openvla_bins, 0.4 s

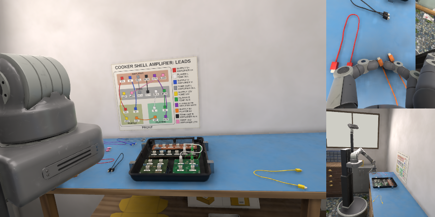R -428 303 862, 72 69 7, 3 8 -100, 11, tips 0 -18 158, 30 122 159, 0 17 160, -30 125 157. Base. Camera 437, -8 -98 -19

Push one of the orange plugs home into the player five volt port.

128 128 128 128 128 128 8 128 127 127 128 126 130 128 124 126 128 126 129 128 128 128
